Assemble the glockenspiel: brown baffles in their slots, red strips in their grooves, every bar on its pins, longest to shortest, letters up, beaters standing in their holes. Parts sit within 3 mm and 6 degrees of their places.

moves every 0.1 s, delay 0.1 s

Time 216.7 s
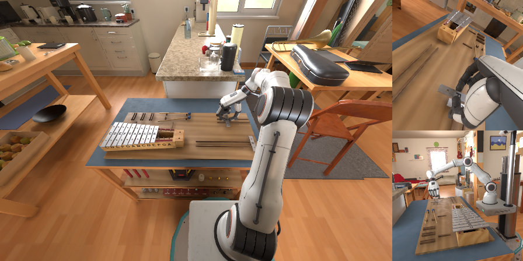C548 R547641393499599484400500505006t525547655i526584657m509564589r486560580l469559573e555553312 E500548

R450486482
R450487482
R450486481
R451486482
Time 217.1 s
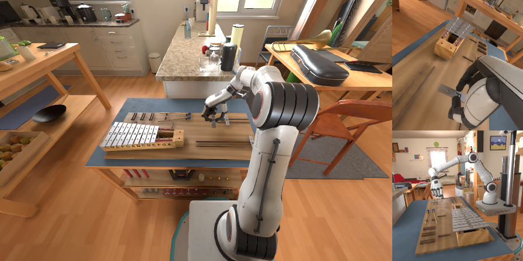C548 R524635386500599484400500505006t525547655i525584657m509564589r485560580l468559573e546545302 E500548

R450486482
R450487482
R450487482
R451487481
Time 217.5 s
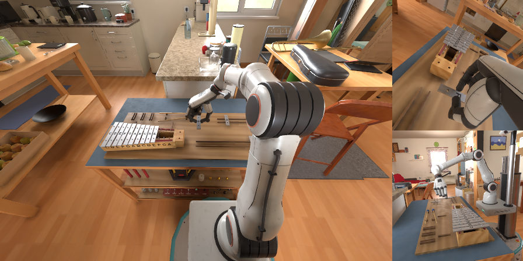C548 R502629383500599484400500504006t525547655i525584657m509564589r485560580l468559573e539539298 E500548

R451488481
R450490481
R450494482
R450499482
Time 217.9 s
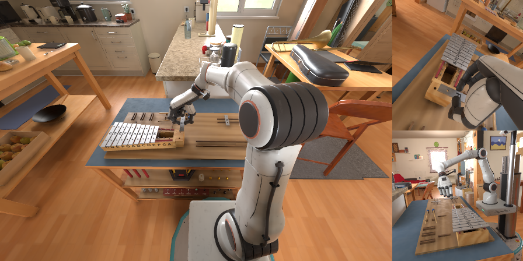C548 R480625375500599484400500504006t525547655i525584657m509564589r485560580l468559573e534536292 E500548

R451503482
R454507483
R463509486
R476509491
